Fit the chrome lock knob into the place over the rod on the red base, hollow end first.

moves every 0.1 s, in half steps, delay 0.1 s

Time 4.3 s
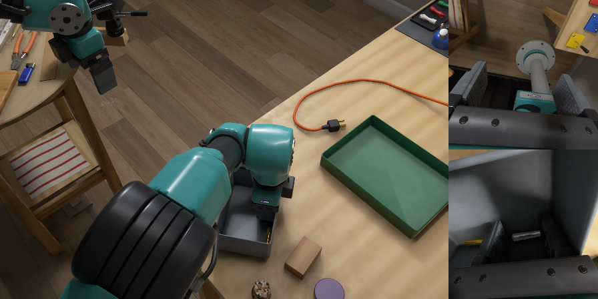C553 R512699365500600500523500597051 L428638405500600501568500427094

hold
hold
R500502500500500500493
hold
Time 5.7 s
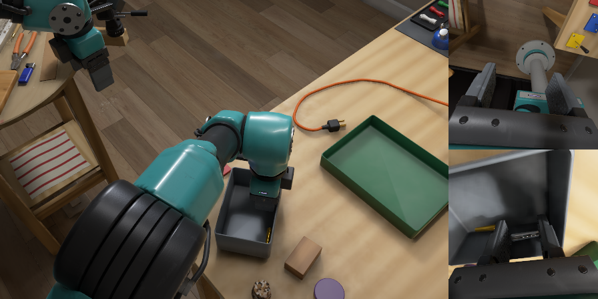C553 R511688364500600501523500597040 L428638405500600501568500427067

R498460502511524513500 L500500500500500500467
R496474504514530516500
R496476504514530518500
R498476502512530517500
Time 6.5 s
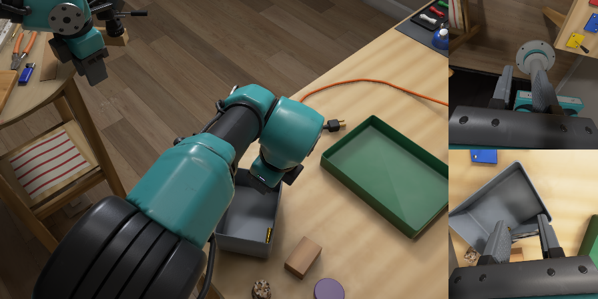C553 R509673366480596521561495579040 L428638405500600501568500427030

R495476507509528523500
R497478512507528523500
R496480516507528525500 L504502500500498500500
R496482518507526527500 L518506504496488498500
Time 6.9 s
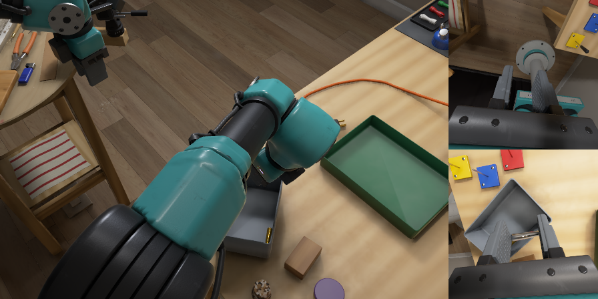C553 R508668368470590533577503564040 L428638405500600501568500427030

R498484520505526527500 L531512508493476495500
R497488524505526527500 L539516510491468493500
R495490524505524527500 L543518509491466493500
R495492526503524528500 L543518511491466495500
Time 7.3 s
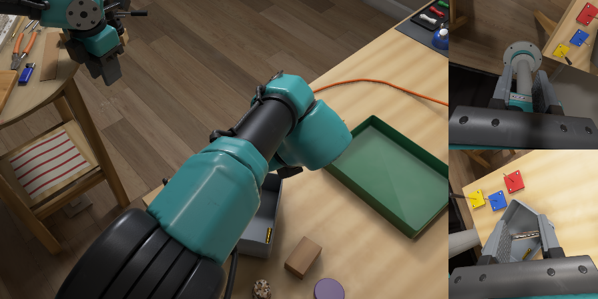C553 R507665373459580544587519546040 L436641407506600495583493444030

R497494526503524528500 L543518511491466495500
R497496526503522528500 L541516509489468495500
R497494524503522530500 L543516509488468497500
R495494526500520532500 L543518511488466497500
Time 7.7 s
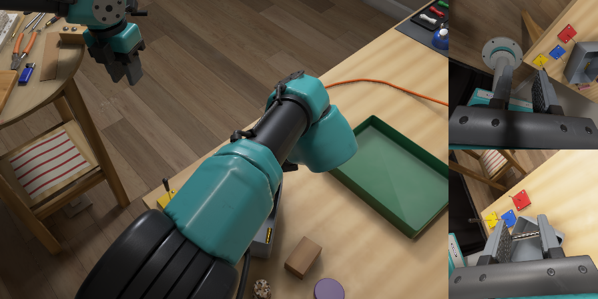C553 R507664378451570552587536533040 L444645409510599489593486465030

R497494526500520532500 L543516511488466497500
R497494526500520532500 L543516511486466496500
R497494524500518534500 L543516509486468496500
R497494524500516534500 L543516511486468498500
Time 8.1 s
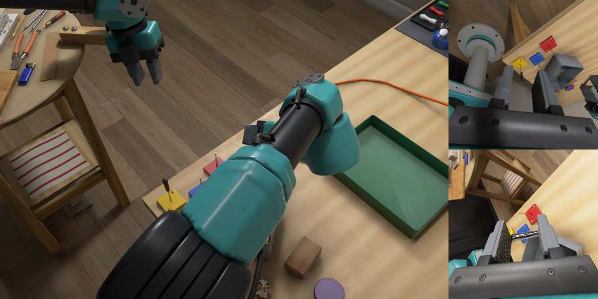C553 R506662384444557560580557520040 L454648411516597483598482491030

R497494524498516534500 L543516511486468500500
R497494526498514534500 L543518511486468500500
R495492524498514534500 L543516511486468498500
R497494524498512536500 L545518511484468500500
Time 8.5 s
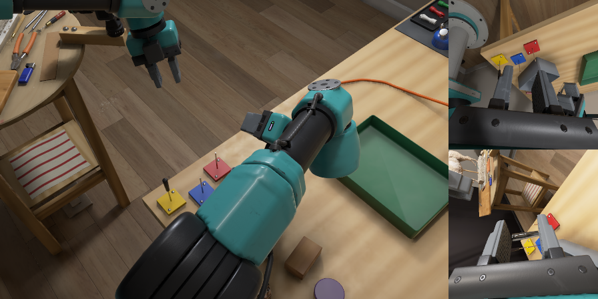C553 R505661389438543566564576511040 L463652414521595477597482517030

R497492524498512536500 L543516509484468500500
R499494524496510536500 L541516509484470500500
R497492524496508536500 L543516509482470502500
R495494524496508536500 L543518507482470502500
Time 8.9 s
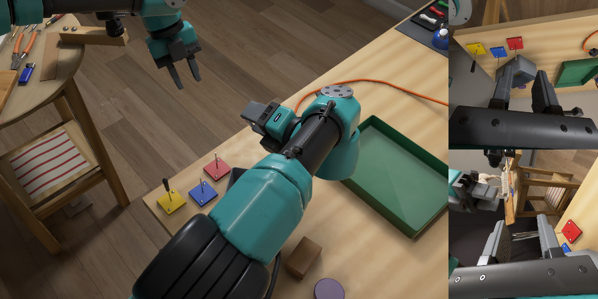C553 R505659395434528570542591504040 L473655416527592471590487542030

R495494524496508538500 L544514501484470502500
R493494523496506538500 L543512491481470504500
R490496521496504536500 L545512479481472504500
R484498520497502528500 L546510465488480503500
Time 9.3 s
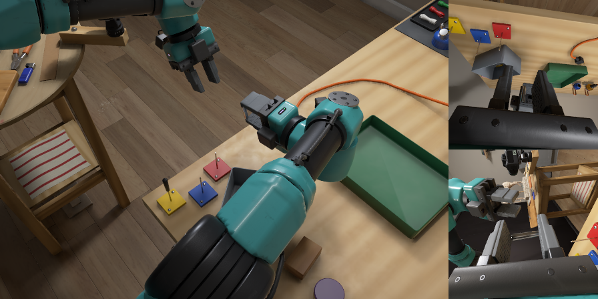C553 R503657400432511572515599499040 L483659415532588465578496562030

R484500518500502518500 L547508455494488501500
R489498511501500510500 L541506458
R496500504500500504500 L530504467
L514502483
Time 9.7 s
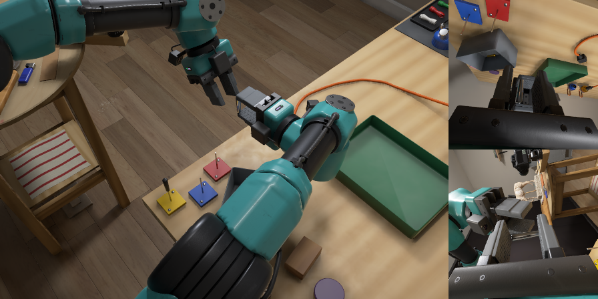C553 R500657403431503573503600498040 L492660406534587464573500568030

hold
L500500500
hold
hold
L507502495
